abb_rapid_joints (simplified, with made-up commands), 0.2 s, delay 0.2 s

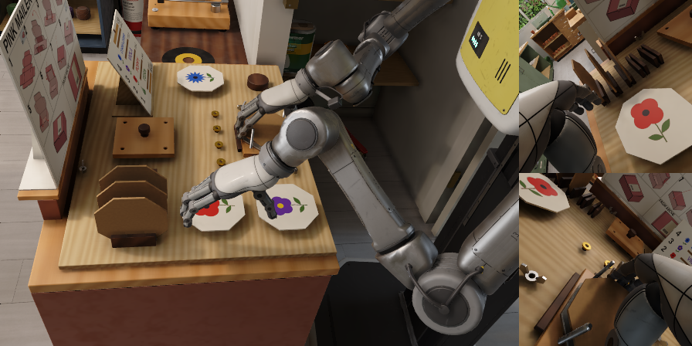R joints 9 38 -55 128 -8 -82 58, 459 -166 41, 6 -7 -100, 99 12 5, 104, tips 8 -18 128, 26 122 130, 7 119 132, -11 120 128. L joints 15 14 -35 118 -7 -95 46, 549 135 92, 0 0 -100, -99 -11 0, 104, tips 7 26 126, 25 -127 126, 7 -128 125, -11 -129 122. Torso joints 821. Base. Camera 581 695 735, -10 -72 -69, -99 3 11
T_ROB_R: MoveAbsJ [9.3,37.7,-55.2,128.3,-7.7,-82.3,58.3], v10, fine, tool0;
T_ROB_R: g_MoveTo 103.7;
T_ROB_R: Set_thumb [7.9,-17.9,128.1];
T_ROB_R: Set_index [25.6,122.2,130.3];
T_ROB_R: Set_middle [6.7,118.7,132.3];
T_ROB_R: Set_ring [-10.7,120.1,128.1];
T_ROB_L: MoveAbsJ [14.7,14.3,-35.3,118.1,-6.9,-95.2,46.1], v10, fine, tool0;
T_ROB_L: g_MoveTo 103.7;
T_ROB_L: Set_thumb [6.9,25.7,125.9];
T_ROB_L: Set_index [24.9,-127.2,125.7];
T_ROB_L: Set_middle [6.5,-128.0,125.5];
T_ROB_L: Set_ring [-11.4,-128.6,121.5];
Set_torso [821.0];
Set_base [0.0,0.0,0.0];

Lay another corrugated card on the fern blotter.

T_ROB_R: MoveAbsJ [9.3,37.7,-55.2,128.3,-7.7,-82.3,58.2], v10, fine, tool0;
T_ROB_R: Set_thumb [7.3,-22.6,126.1];
T_ROB_R: Set_index [25.6,125.0,127.5];
T_ROB_R: Set_middle [6.7,122.6,129.4];
T_ROB_R: Set_ring [-10.7,123.4,125.8];
T_ROB_L: Set_thumb [7.0,25.4,126.6];
T_ROB_L: Set_index [24.8,-127.4,125.6];
T_ROB_L: Set_middle [6.5,-128.7,125.3];
T_ROB_L: Set_ring [-11.5,-128.6,121.9];
